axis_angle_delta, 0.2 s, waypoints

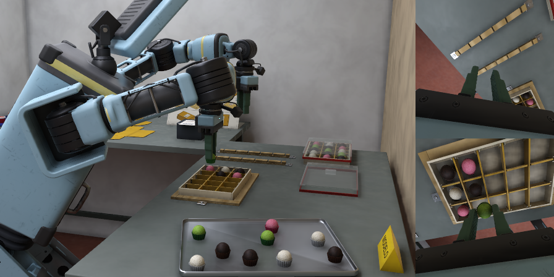R 435 19 89, 0 0 -100, -41 -91 0, 29. L 590 305 172, 0 0 -100, 35 -94 0, 25. Base. Camera 221 -1430 458, 14 97 -22, 99 -14 1

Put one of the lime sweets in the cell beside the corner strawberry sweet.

right position: -0.9 2.0 -1.3; rotation: 0.35 -0.92 0.18 0.3; gripper: 2.8
left position: -0.1 0.0 0.0
base: 0.0 0.0 0.0
